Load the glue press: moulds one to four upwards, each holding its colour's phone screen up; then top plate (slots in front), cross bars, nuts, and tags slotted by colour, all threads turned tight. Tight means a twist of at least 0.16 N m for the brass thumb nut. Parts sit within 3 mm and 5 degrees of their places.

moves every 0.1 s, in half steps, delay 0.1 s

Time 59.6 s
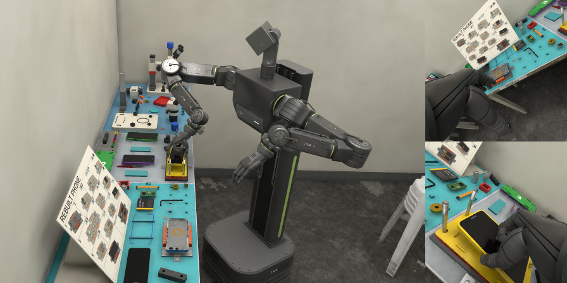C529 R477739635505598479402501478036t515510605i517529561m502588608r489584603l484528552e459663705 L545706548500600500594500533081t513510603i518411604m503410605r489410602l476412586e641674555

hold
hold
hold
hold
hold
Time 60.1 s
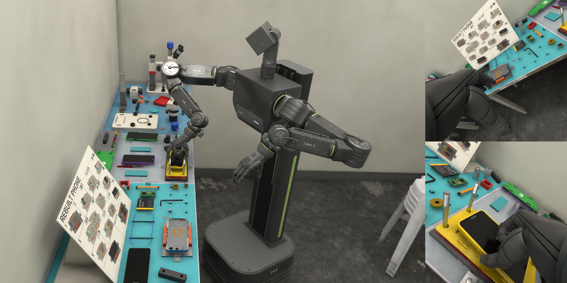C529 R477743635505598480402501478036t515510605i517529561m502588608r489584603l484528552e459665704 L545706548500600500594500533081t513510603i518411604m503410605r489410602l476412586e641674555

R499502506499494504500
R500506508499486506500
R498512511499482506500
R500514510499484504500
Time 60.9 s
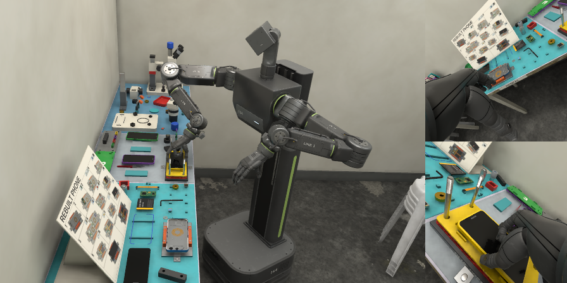C529 R477746637504598480405497468036t515510605i517529561m502588608r489584603l484528552e459667707 L545706548500600500594500533081t513510603i518411604m503410605r489410602l476412586e641674555

hold
R500500502t496494500m500506499r500503500
Rt495489500m500508498r499508498
Rt496492500m500508498r499508498
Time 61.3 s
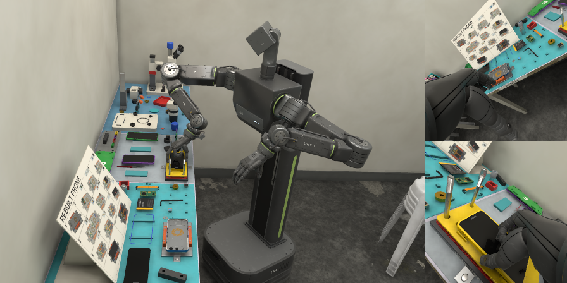C529 R477747637504598480405497468039t513508605i517529561m502590607r489586603l484528552e459667706 L545706548500600500594500533081t513510603i518411604m503410605r489410602l476412586e641674555

R500500502t497493500m500508498r499508498
Rt498495500m501507498r500508497
Rt498495500r500508497
Rt499494499r500506497
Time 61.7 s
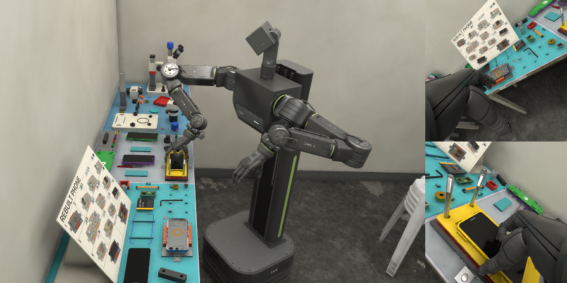C529 R477747637504598480405497468054t509498605i517529561m503600605r488596600l484528552e459667706 L545706548500600500594500533081t513510603i518411604m503410605r489410602l476412586e641674555

Rm500500499r500504498
Rt499497499m500500499
hold
hold
R498472502e501476504 Le498498498
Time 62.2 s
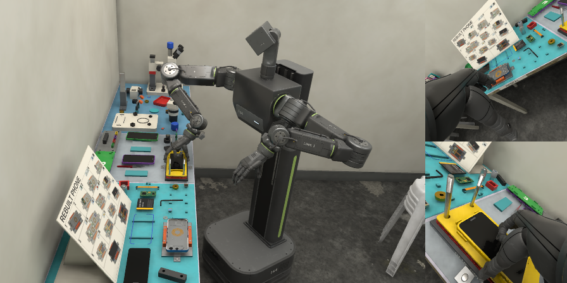C529 R477747637504598480405497468060t508493604i517529561m503601603r488601597l484528552e459668706 L545706548500600500594500533081t513510603i518411604m503410605r489410602l476412586e641674555

R488448501e502458516
R446448496500502502500e503450530
R401468488e505468540
R367486483500506500500e505500548
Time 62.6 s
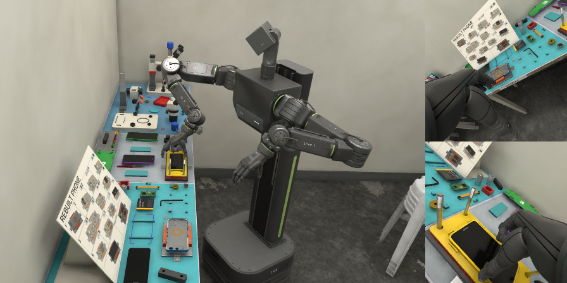C529 R474740636504598480405497469060t508493604i517529561m503601603r488601597l484528552e459662709 L545706548500600500594500533081t513510603i518411604m503410605r489410602l476412586e641674555

R355494484500506500500e505522540
R351496484500506502500
R351498484502506502500
R351498484502506502500
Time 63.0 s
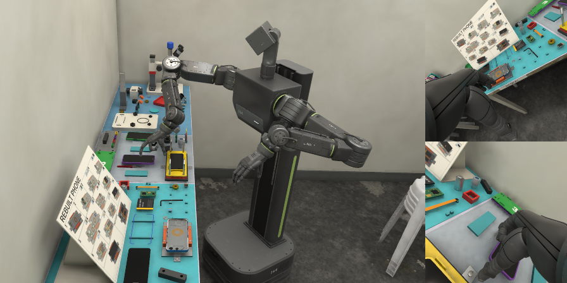C529 R446739633503598481404498472060t508493604i517529561m503601603r488602597l484528552e460663716 L545706548500600500594500533081t513510603i518411604m503410605r489410602l476412586e641674555

R352498482500506502500e496496462
R352498482500506502500
R352498482500508502500
R352498482500508502500
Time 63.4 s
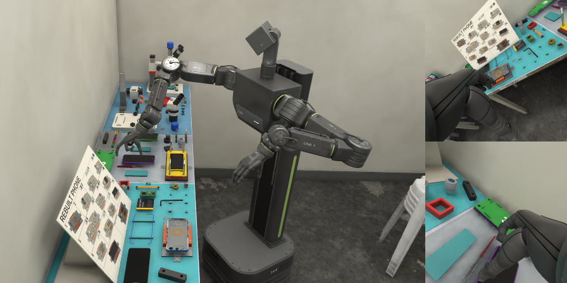C529 R423739630503598482403498475060t508493604i517529561m503601603r488602597l484528552e460662711 L545706548500600500594500533081t513510603i518411604m503410605r489410602l476412586e641674555

R359498483501506504500
R382496486501506504500
R411498489
R450498495
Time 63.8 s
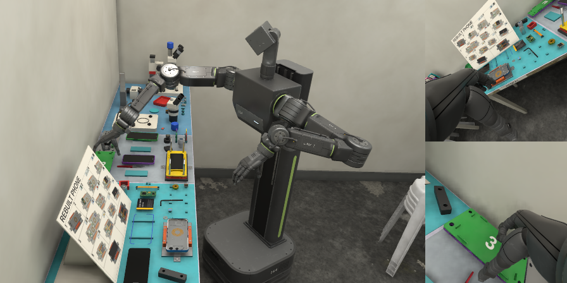C529 R398739627502598483402498478060t508493604i517529561m503601603r488602597l484528552e459666698 L545706548500600500594500533081t513510603i518411604m503410605r489410602l476412586e641674555

R477500499
hold
hold
hold
hold
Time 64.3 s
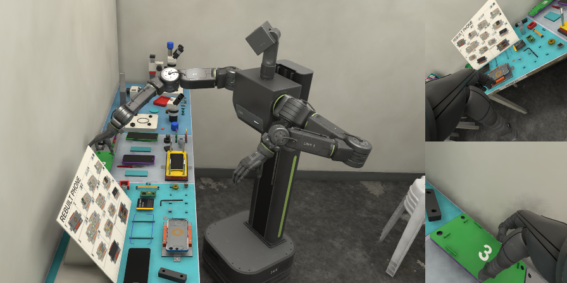C529 R391738626501598482402497480060t508493604i517529561m503601603r488602597l484528552e460670693 L545706548500600500594500533081t513510603i518411604m503410605r489410602l476412586e641674555

hold
R502500502
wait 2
R505520503e502506489
R509540502
R511552502
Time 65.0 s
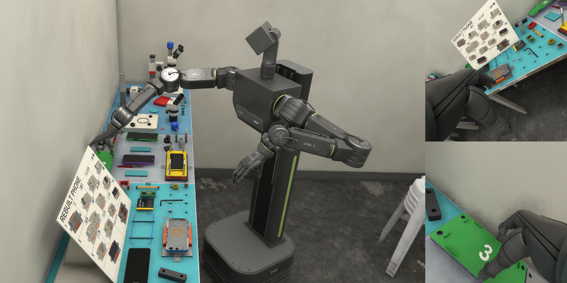C529 R391739626501598483402497480060t508493604i517529561m503601603r488602597l484528552e460670693 L545706548500600500594500533081t513510603i518411604m503410605r489410602l476412586e641674555

R508552500
R504544501
R504536501
R503522503
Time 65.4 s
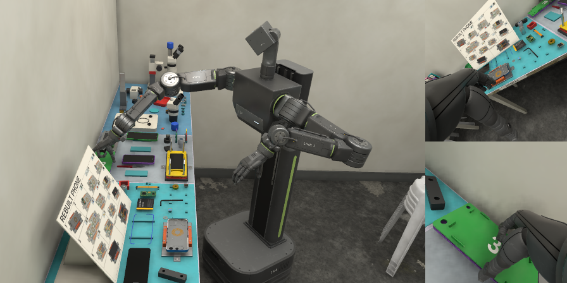C529 R392749626501598483402497480060t508493604i517529561m503601603r488602597l484528552e461675690 L545706548500600500594500533081t513510603i518411604m503410605r489410602l476412586e641674555

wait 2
R502498502
hold
R502498502t501504501m500494502r501494503
Rt501504500m500492502r501492503
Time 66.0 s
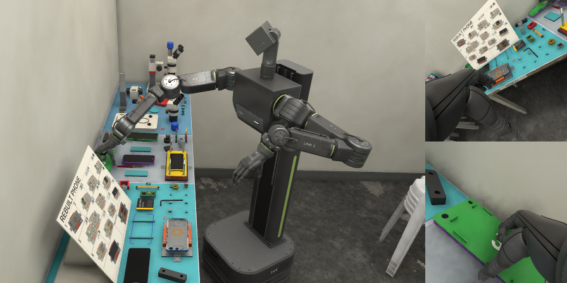C529 R392752626501598483402497480060t508493604i517529561m503601603r488602597l484528552e461677689 L545706548500600500594500533081t513510603i518411604m503410605r489410602l476412586e641674555

Rt501504500m500492502r501492503
Rt501503500m500492502r501492503
Rt501507500m501492502r501492502
Rt502510501m501492502r501492502
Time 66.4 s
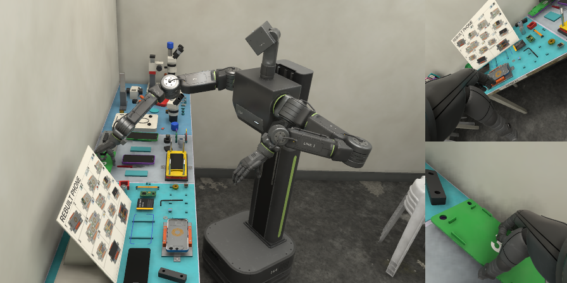C529 R392752626501598483402497480056t509494603i517529561m503596605r489594601l484528552e461677689 L545706548500600500594500533081t513510603i518411604m503410605r489410602l476412586e641674555

Rm501492502r502492502
Rt499509500
Rt497509500
hold
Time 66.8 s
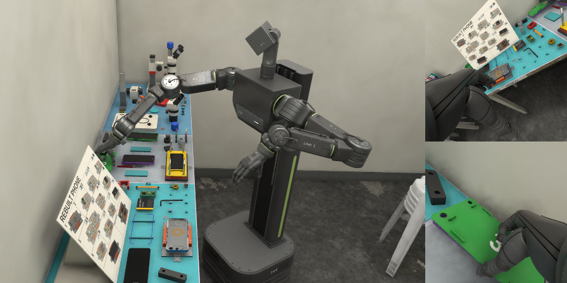C529 R392752626501598483402497480054t513496604i517529561m504596605r490593601l484528552e461677689 L545706548500600500594500533081t513510603i518411604m503410605r489410602l476412586e641674555

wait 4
R503496503
hold
hold
hold
R502470502
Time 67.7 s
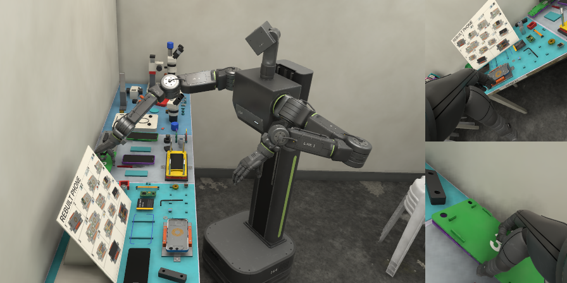C529 R392752626501598483402497480054t513496604i517529561m504596605r490593601l484528552e461677690 L545706548500600500594500533081t513510603i518411604m503410605r489410602l476412586e641674555

R504440501
R513402503e489434531
R528380506e489420543
R557380508e494412557
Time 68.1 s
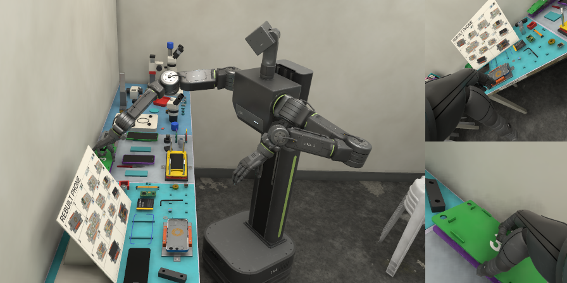C529 R393743626501598483402497480054t513496604i517529561m504596605r490593601l484528552e460671693 L545706548500600500594500533081t513510603i518411604m503410605r489410602l476412586e641674555

R587394511500500498500e501418567
R616428515e505434569
R633458517
R641482517
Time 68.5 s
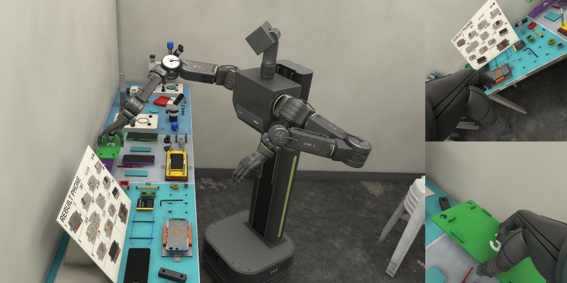C529 R406725628500598482402497480054t513496604i517529561m504596605r490593601l484528552e460656705 L545706548500600500594500533081t513510603i518411604m503410605r489410602l476412586e641674555

R645492516
R645496516e506486525
R647498516e504488518
R647498516e502492502
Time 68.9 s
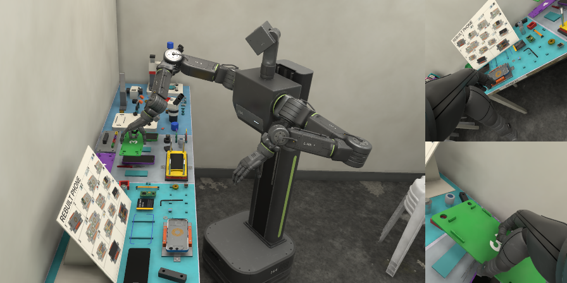C529 R427723630500598482402497480054t513496604i517529561m504596605r490593601l484528552e461653714 L545706548500600500594500533081t513510603i518411604m503410605r489410602l476412586e641674555

R648500518e500494492
R643500517e499496478
R637502516e500486457
R610508514e503480448
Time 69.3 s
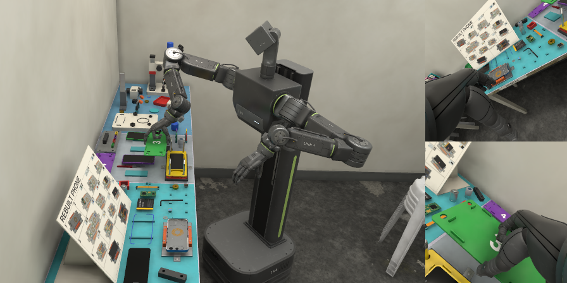C529 R453723632500598482402497480054t513496604i517529561m504596605r490593601l484528552e461651713 L545706548500600500594500533081t513510603i518411604m503410605r489410602l476412586e641674555

R578516511e503478448
R543516507e502486465
hold
hold
